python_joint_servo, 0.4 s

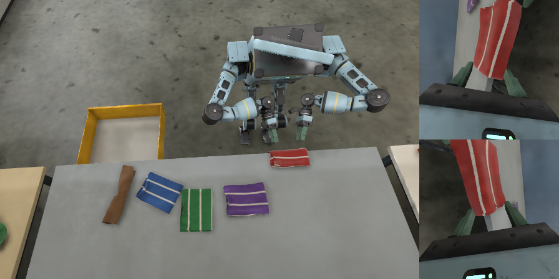R joints 119 31 -108 141 11 -93 19, 469 -64 840, 85 22 -47, 48 0 88, 68. L joints 127 32 -116 143 10 -89 25, 465 77 841, 85 -24 -47, -48 1 -88, 70. Torso joints 297. Base. Camera 1028 -383 2000, -45 -3 -89, 3 100 -5
right.servo_j([2.083, 0.538, -1.885, 2.464, 0.184, -1.620, 0.329])
right.gripper.move(0.068)
left.servo_j([2.217, 0.558, -2.027, 2.503, 0.178, -1.553, 0.439])
left.gripper.move(0.070)
torso.move(0.297)
base.move(0.000, 0.000, 0.000)

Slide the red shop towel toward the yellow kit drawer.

right.servo_j([2.011, 0.512, -1.996, 2.413, -0.029, -1.636, 0.358])
right.gripper.move(0.071)
left.servo_j([2.134, 0.521, -2.128, 2.453, -0.027, -1.600, 0.474])
